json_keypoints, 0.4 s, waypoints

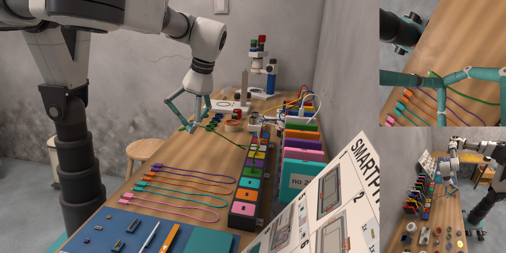R 404 -10 86, -25 11 -96, 96 -5 -26, 0, tips 0 -4 164, 6 2 167, -8 3 167. Base. Camera 611 -766 409, -23 90 -36, 97 25 -1
{"arm": {"points": [434.2, -23.7, 201.5, 394.2, -9.4, 88.8, 413.5, -10.4, 83.6], "thumb": [0.0, -4.4, 163.8], "index": [6.0, 1.8, 167.4], "middle": [-7.8, 2.6, 167.0]}, "base": [0.0, 0.0, 0.000]}

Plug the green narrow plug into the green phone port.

{"arm": {"points": [461.1, -40.6, 271.8, 436.5, -16.9, 156.3, 455.9, -12.6, 154.8], "thumb": [0.0, 0.3, 161.2], "index": [-6.6, -3.9, 159.5], "middle": [3.8, -1.9, 160.2]}, "base": [0.0, 0.1, 0.000]}
